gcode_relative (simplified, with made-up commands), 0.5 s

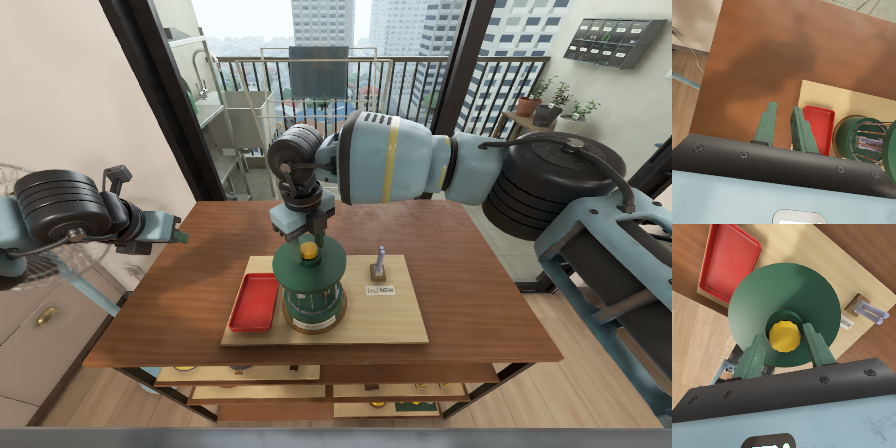R 455 58 224, -1 0 -100, 70 -71 0, 50. L 473 337 237, 57 1 -82, 0 -100 -1, 20. Base. Camera 123 0 590, 75 0 -67, 0 -100 0

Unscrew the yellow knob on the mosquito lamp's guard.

T1 G91 G1 X0.4 Y0.6 Z0.4 A0.1 B0.1 C-24.2 S49.8
